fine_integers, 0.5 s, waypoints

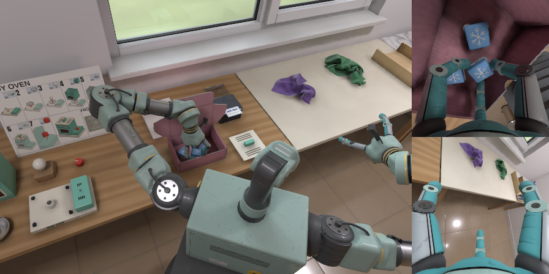R 435 -344 306, 86 11 -50, 25 -94 22, 142, tips 0 -82 147, 71 41 147, -71 41 147. L 376 237 45, 2 -18 -98, 17 -97 18, 42, tips 0 29 146, 25 -14 146, -25 -14 146. Base. Camera -281 64 975, 62 13 -77, 28 -96 6
43507,-34359,30619,26171,5057,15369,14210,0,-8181,14669,7068,4079,14675,-7070,4080,14674,37586,23746,4464,29503,2565,75,4156,0,2852,14593,2510,-1433,14583,-2530,-1400,14596,0,0,0

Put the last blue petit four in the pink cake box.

43482,-34309,30703,26150,5065,15392,14210,0,-8180,14669,7068,4079,14675,-7068,4079,14675,37818,23566,1856,29464,2405,261,2664,0,2541,14500,1962,-1185,14397,-2085,-1173,14474,6,3,-3
